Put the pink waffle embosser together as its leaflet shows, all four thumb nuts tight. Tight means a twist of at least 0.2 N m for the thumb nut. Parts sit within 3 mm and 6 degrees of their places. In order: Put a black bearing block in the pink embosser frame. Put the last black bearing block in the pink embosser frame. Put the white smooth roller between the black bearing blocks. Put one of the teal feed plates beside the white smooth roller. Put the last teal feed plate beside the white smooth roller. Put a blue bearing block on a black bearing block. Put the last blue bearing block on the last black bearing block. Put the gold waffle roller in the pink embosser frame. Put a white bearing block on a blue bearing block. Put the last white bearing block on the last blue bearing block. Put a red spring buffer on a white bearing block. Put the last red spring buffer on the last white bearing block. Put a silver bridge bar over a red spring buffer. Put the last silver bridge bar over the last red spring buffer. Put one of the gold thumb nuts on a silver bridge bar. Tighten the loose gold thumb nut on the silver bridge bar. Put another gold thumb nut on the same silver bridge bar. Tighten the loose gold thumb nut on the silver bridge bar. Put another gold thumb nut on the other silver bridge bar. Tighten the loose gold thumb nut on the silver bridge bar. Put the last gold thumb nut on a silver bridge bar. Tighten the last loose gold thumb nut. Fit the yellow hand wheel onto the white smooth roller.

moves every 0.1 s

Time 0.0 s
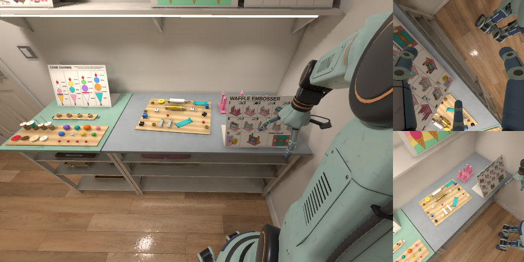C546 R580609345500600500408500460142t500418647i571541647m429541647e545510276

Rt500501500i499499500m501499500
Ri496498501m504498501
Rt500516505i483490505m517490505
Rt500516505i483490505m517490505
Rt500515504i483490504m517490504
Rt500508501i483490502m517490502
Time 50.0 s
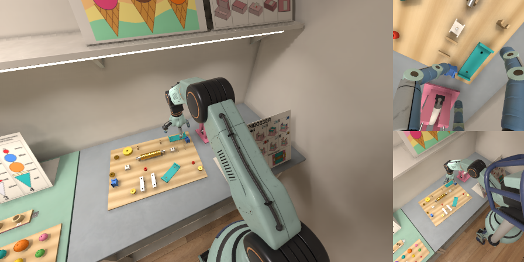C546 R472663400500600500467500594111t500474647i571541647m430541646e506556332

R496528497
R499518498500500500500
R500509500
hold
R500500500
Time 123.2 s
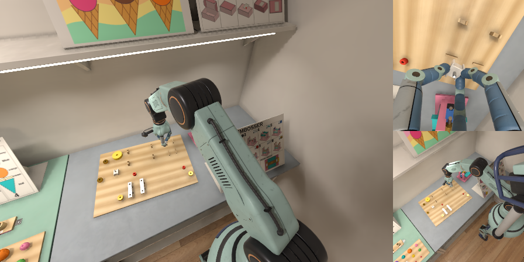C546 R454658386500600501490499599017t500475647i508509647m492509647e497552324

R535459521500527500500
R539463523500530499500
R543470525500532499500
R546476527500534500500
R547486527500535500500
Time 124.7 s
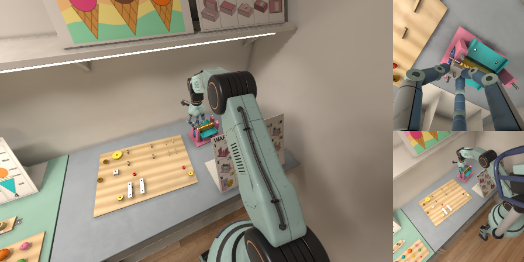C546 R498651411501600501587499549017t500475647i508509647m492509647e519553335

hold
R499504499
R499508499
R500508499
R500506500
R500504500
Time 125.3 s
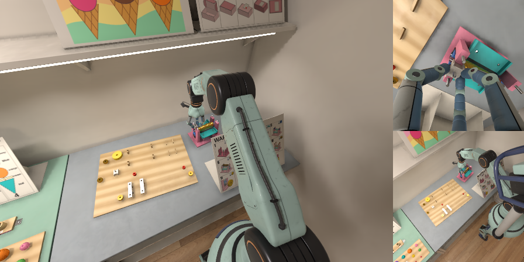C546 R498654411501600501587498549017t500475647i508509647m492509647e519554335

R500502500
hold
hold
R500505500499500501500
R500509500499500502500
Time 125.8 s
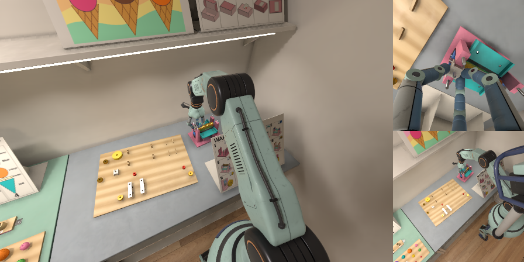C546 R498656411500600500587500549017t500475647i508509647m492509647e519555336

R499510500
R499508499
R500505499
hold
hold
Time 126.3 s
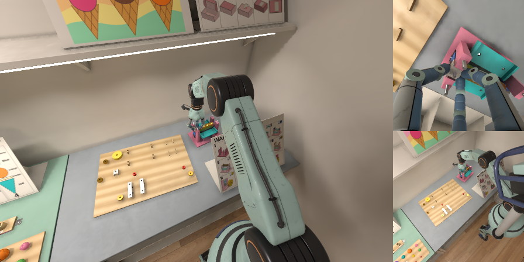C546 R498659411499600500587500549017t500475647i508509647m492509647e519556337

R499501500t500492500i504502500m496502500
Rt500493499
Rt500495498i504502500m496502500
Rt500492500i505502500m495502500
Rt500490501i505501500m495502500
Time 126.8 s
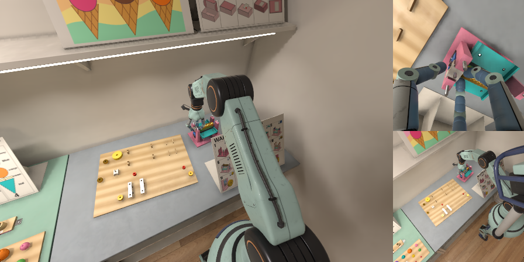C546 R498659411499600500587500549029t500466646i512512646m487512647e519556337

Rt500492501i505501499m495501500
Ri503501500m499500500
Ri501501500m502499500
Ri500500501m502499500
Ri500498501m500498500
hold
Ri501497500m498498500
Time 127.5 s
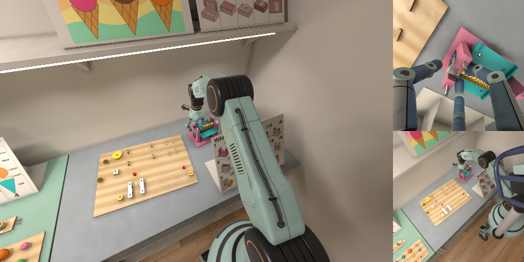C546 R498659411499600500587500549036t500460647i516511647m485510647e519556337

R500498500
R500486500
R500472500
R497461498
R491458494
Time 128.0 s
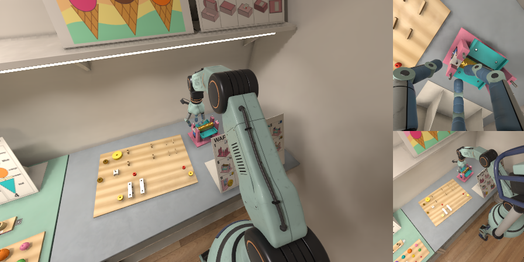C546 R497646410499600500587500549036t500460647i516510647m484510647e519551334

R475469486499501500500
R459485477499502500500
R450496472500503500500
R448501470500503500500
R449506470
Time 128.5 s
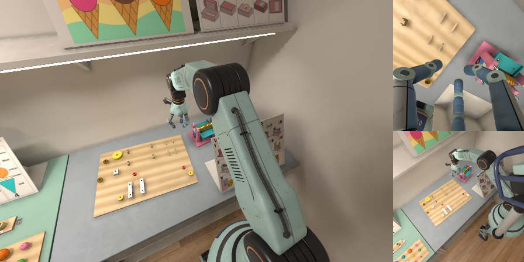C546 R476640398500600500589500546036t500460647i516510647m484510647e510545326

R449508471500502500500
R449510471500503500500
R450512471
R450514471499502501500
R450515471499502501500
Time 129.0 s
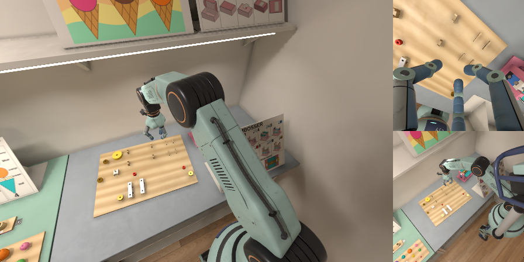C546 R449646383500600500591500542036t500460647i516510647m484510647e496548320

R451515472500502500500
R451515472500502500500
R451516471500503501500
R451516471500503501500
R451516471500502501500
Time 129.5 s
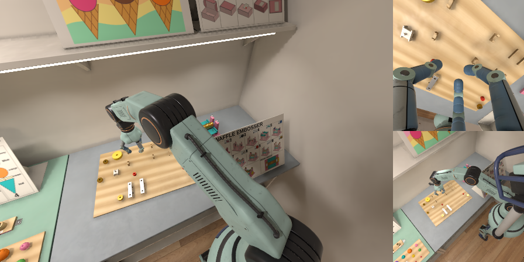C546 R418655366500600500593500537036t500460647i516510647m484510647e480558314

R451516472500502500500
R451516472500502500500
R453517472500502501500
R461521477500502501500
R471524483
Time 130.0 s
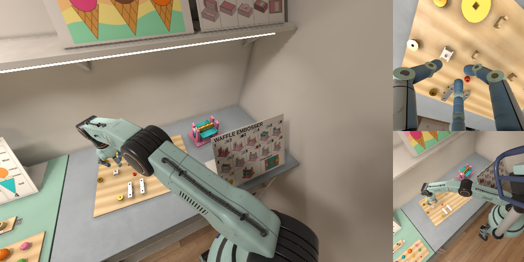C546 R396664353501600500594500534036t500460647i516510647m484510647e466578308

R484522491
R493517497
R499510500
hold
hold
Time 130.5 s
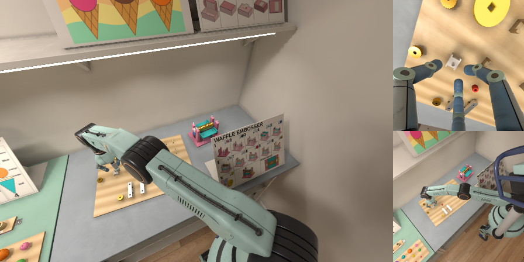C546 R392671350500600500594500534036t500460647i516510647m484510647e463587307

hold
R501511500501501500500
R501521500
R501523499500501500500
R500517500
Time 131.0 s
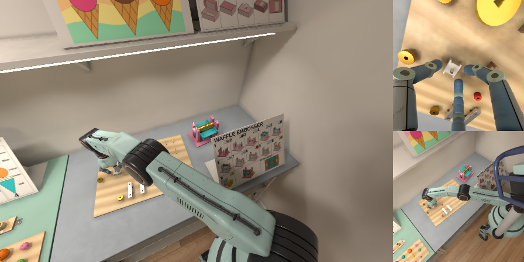C546 R392679350500600500595500533036t500460647i516510647m484510647e463590307

R501509500
hold
hold
hold
Rt500509500i496497500m504497500
Rt500508501m505497500
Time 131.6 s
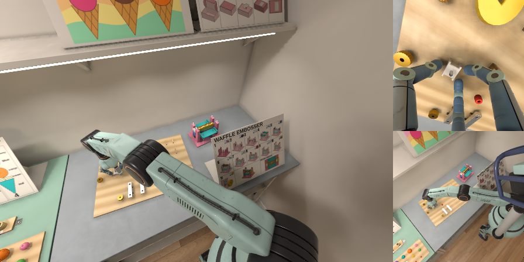C546 R392680350500600500595500533034t500462647i516509647m484509647e463592307

Rt500508501i495497500
Rt500509500i494497499m506497499
Ri494497498m507496497
Rt500508498i493496497m507496497
Rt500511497i494495497m506495497
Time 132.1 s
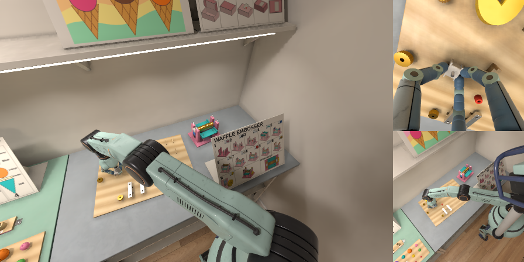C546 R392680350500600500595500533017t500471648i509507646m492506646e462592307

Rt500514496i497496498m503495498
Rt500514495i499496499m501495499
Rt500515494
Rt500515494i500495500m500494499
Rt500516494m500494499
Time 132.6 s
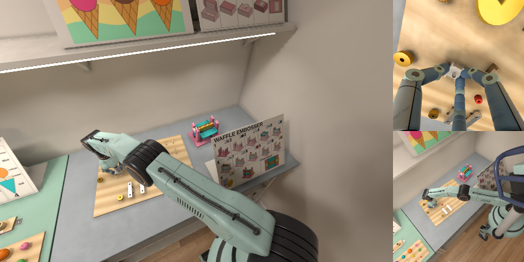C546 R392680350500600500595500533016t500474647i508508647m492508647e462592307

R500499500
R500493500
R499485500
R499476500
R500471500
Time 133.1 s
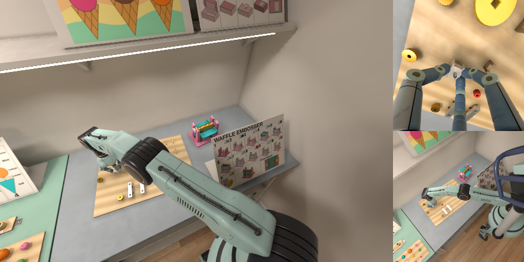C546 R392674350500600500595500533017t500476647i509509648m492509647e463588307

R500475500
R500483500
R500492500
R500497500
hold
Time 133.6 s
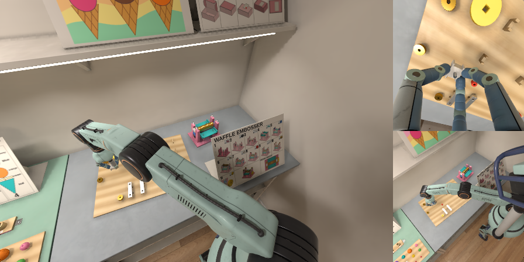C546 R392666350500600500595500533017t500476647i509509648m492509647e464583306

hold
R513495508
R527490516501499500500
R540484523501498500500
R548481528500498499500
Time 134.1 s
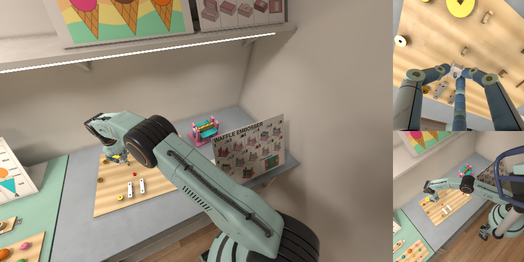C546 R405661358500600501594500534017t500476647i509509648m492509647e470571309

R551480530500498499500
R552480530
R552480530500498499500
R552480530500498499500
R552480531501498499500
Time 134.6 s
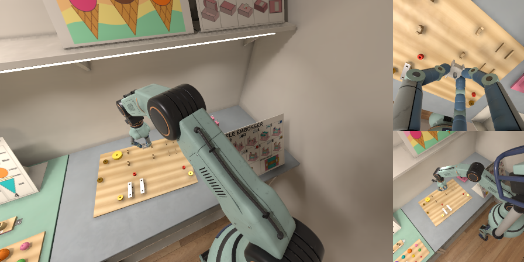C546 R434651374500600502593499538017t500476647i509509648m492509647e486553316

R552480531501498499500
R552481530500498498500
R552482530500498498500
R553485531
R554486531501498499500
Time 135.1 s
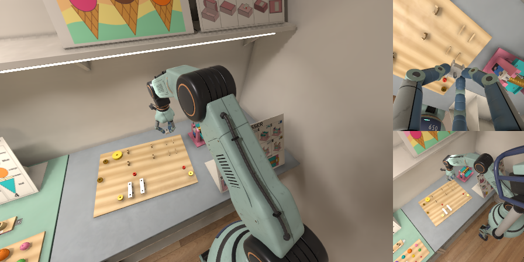C546 R460642389501600502591498541017t500476647i509509648m492509647e502544321

R554489531
R553492531501498499500
R555495532
R555497532501498499500
R554499531501498499500
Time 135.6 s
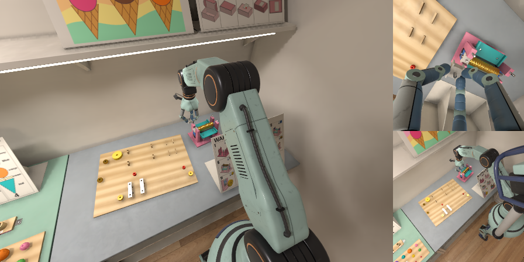C546 R493638407502600504590496544017t500476647i509510648m492509647e516544328

R555500532501498499500
R555500532500498499500
R554501531500498499500
R551506529501498499500
R546511526
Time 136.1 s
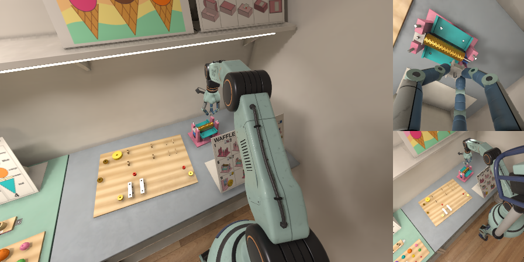C546 R519639422503600504588496547017t500476647i509510648m492509647e529553337

R531520518501499499500
R516527509
R506527503
R501520501
R499510500
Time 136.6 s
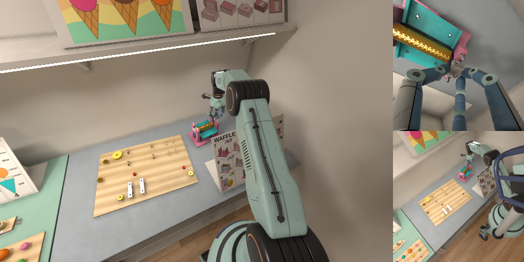C546 R529651428503600505587495548017t500476647i509510648m492509647e533562342

hold
hold
R500500500
R500501500
R500504500
R500507499500499499500
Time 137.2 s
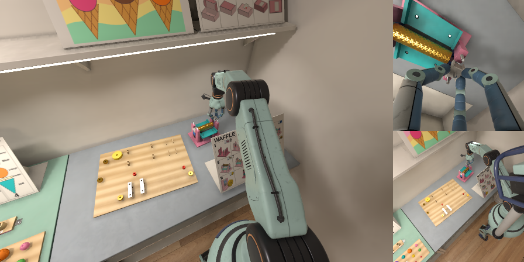C546 R529652428503600505587494548017t500476647i509510648m492509647e533562343

R500508499
R500507500
hold
hold
hold
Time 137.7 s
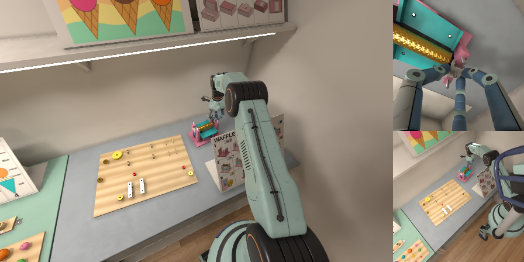C546 R529655427504600505587494549017t500476647i508510648m492509647e533563343

R500504500501500499500
R500508500502500498500
R500509500
R500507500
hold
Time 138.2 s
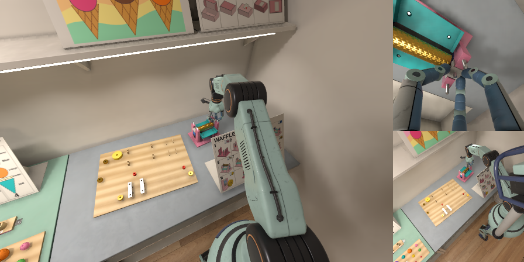C546 R529658427506600507587491549017t500476647i508510648m492509647e532564343

hold
Rt500495500i504502500m496502500
Rt500492500
Rt500493499m496502500
Rt500493499i504502500m496502500
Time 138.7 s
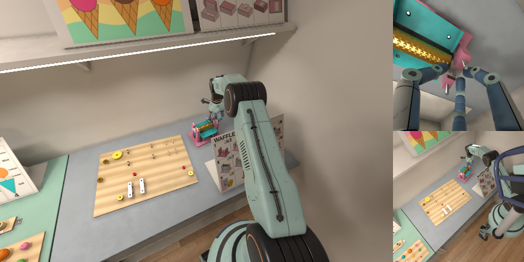C546 R529658427506600507587491549025t500470646i512511648m489511647e532564343

Rt500492499i504502499m496502499
Rt500490500i505503500m495503500
Rt500488501i506503501m494503501
Rt500485501i505503501m495503501
Rt500483501
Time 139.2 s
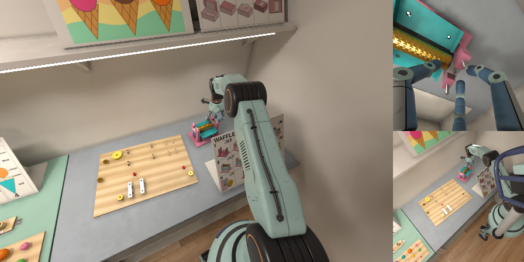C546 R529658428506600507587491549044t500457646i518515648m482515648e532564343

Rt500485501
Rt500491501
R500502500t500501502
R500500500t500512501
R500489500t500512501
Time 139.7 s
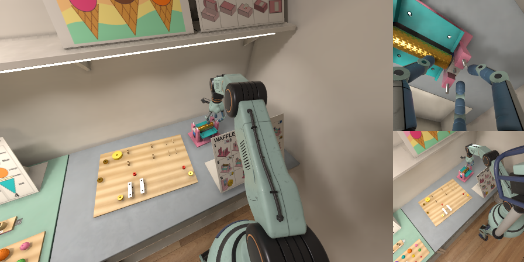C546 R529657427505600507587492549052t500448648i520516648m480516648e532564343

R500474500500500499500
R497462497500499499500i502499499m499499499
R493458491500497500500i502498499m498498499
R484469475499493500500i503498499m497498499
R475484461498489500500
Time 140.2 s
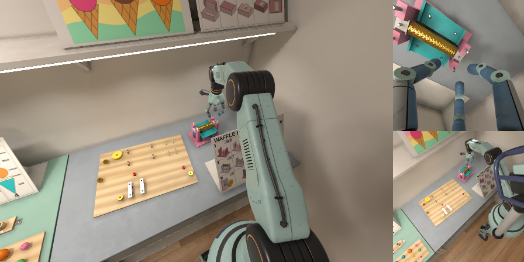C546 R525641422506600507584492553046t500458648i521514647m479514647e531551336

R468494453497487500500
R467498451497487500500
R467500451497487501500
R467500451497486501500
R468501451497486501500
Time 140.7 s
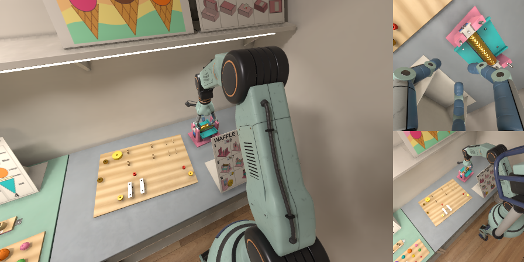C546 R508639396504600505568494573047t500458648i523514647m478514647e524534321

R468504451498487501500
R468509453498487501500
R468515453497487501500
R470523455497488501500
R472529458498488501500
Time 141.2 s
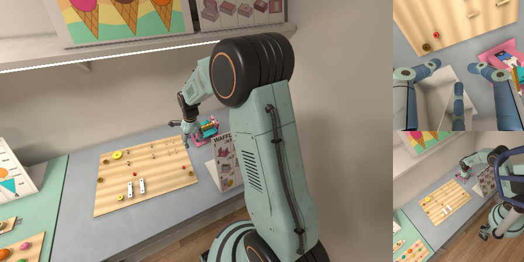C546 R490646370502600502548497587047t500458648i523514647m477514647e517527310

R475535463498489501500
R478540466498491501500
R483539474499493501500
R489535482500495502500
R494528490
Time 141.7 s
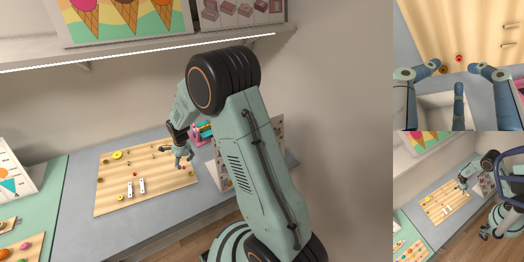C546 R480666354501600500534499594047t500458648i523514647m477514647e507533312

R498519497
R500510499
hold
R500500500
hold
Rt500499500
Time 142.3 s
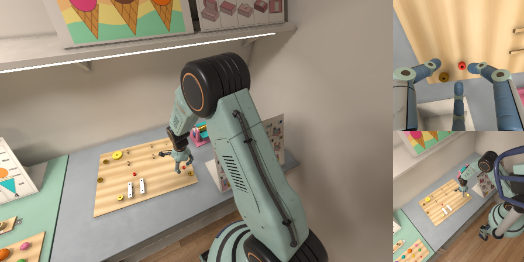C546 R479671353500600500534500594047t500458648i523514647m477514647e505536315

Rt500498499
Rt500497499
Rt500498499
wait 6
R500508499499499499500
R501515499
R500519499
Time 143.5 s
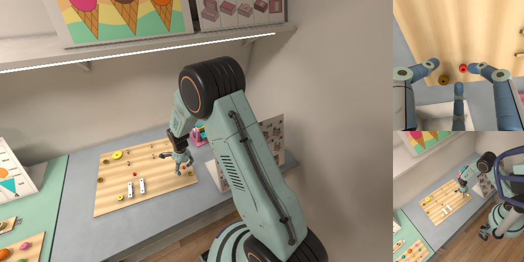C546 R479675353501600499533500594049t500455647i523514647m477514647e504538316

R500518499
R500515499
R500511500
hold
hold
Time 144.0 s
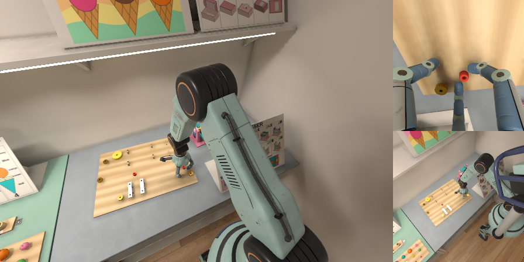C546 R479681353501600500533500594049t500455647i523514647m477514647e502543319

hold
hold
Ri496497501m504497501
hold
hold
Ri496497501m504497501
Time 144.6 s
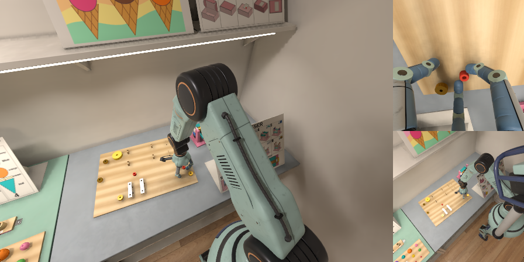C546 R479681353501600500533500594044t500455647i519511648m481511648e502543319

Ri496498501m504497501
Ri496498501m504498501
Ri495497500m505497500
Ri494496499m506497499
Ri493496499m506497499
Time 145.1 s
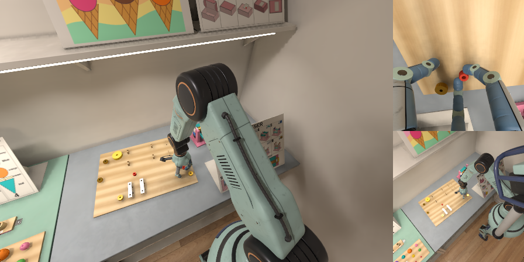C546 R479681353501600500533500594037t500455647i515508649m485508649e502543319

R500501500i492496497m507497498
Rm507498498
Ri494498498
R500499500i494499498
R500493500i494500498
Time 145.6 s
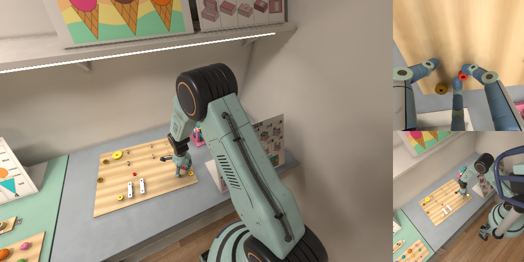C546 R479681353501600500533500594035t500455647i515506650m486506649e502543319

R500485500
R500476500
R500472500
R500475500
R500484500
